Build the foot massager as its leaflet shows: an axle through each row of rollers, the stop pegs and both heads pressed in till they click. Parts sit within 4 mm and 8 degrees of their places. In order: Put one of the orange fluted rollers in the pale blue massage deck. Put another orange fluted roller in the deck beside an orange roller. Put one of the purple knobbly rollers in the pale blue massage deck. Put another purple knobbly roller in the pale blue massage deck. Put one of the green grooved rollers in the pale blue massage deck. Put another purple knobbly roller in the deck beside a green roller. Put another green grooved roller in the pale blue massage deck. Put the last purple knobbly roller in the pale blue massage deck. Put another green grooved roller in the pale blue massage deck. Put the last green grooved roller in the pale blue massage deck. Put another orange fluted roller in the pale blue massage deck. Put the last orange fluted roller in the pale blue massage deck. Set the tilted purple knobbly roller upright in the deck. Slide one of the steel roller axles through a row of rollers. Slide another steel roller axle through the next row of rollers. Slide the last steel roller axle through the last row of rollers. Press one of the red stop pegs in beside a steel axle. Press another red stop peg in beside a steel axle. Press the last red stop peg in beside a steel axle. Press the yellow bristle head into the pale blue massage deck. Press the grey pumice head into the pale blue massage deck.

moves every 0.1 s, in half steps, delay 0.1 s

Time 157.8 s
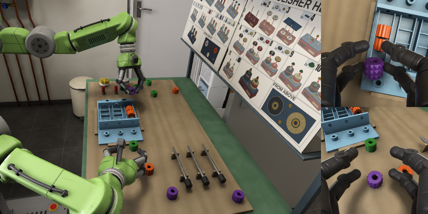C533 R487625370513540591599500486044t518470647i518530647m482529646r482470646e408589343 L480616450515593465408501462015t518516645i518485645m482479646r482521646e397575456

L492532497500524502500
L496524501500514502500
hold
hold
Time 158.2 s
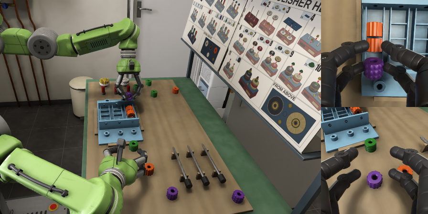C533 R487625370513540590599500486044t518470647i518530647m482529646r482470646e408589343 L478621449509593464403500476015t518516645i518485645m482479646r482520646e398576456

hold
hold
hold
hold
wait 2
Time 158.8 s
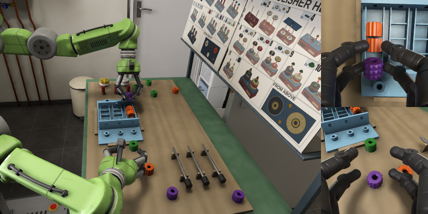C533 R487625370513540591599500486044t518470647i518530647m482529646r482470646e408589343 L478621449509593464403500476015t518516645i518485645m482480646r482520646e398576456

L498498500
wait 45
R498508502t500501500i500499500r500501500 L499504494512500502500
R496520503 L500510488525500507500i500499500m500505499r500495499
R497530504 L502514482533500508500t500501500m500504499r500496499
